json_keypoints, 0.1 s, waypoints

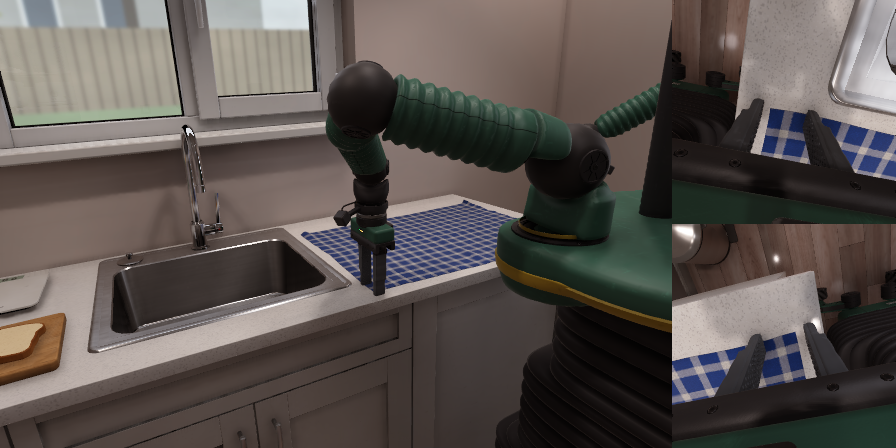R 388 -315 923, 2 -1 -100, -100 1 -2, 46. L 396 333 923, 2 0 -100, 100 -1 2, 47. Base. Camera -354 761 1339, 87 -40 -30, -43 -90 -5
{"right": {"points": [386.2, -313.7, 1043.1, 421.3, -314.9, 923.7, 355.5, -314.4, 922.6]}, "left": {"points": [393.3, 332.5, 1042.9, 429.3, 332.2, 923.7, 362.3, 333.0, 922.3]}, "base": [0.0, 0.0, 0.000]}

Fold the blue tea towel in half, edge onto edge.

{"right": {"points": [386.9, -313.6, 1047.1, 421.2, -314.9, 927.5, 355.5, -314.4, 926.8]}, "left": {"points": [395.0, 332.5, 1040.6, 430.3, 332.3, 921.1, 363.0, 333.1, 920.2]}, "base": [0.0, 0.3, 0.000]}
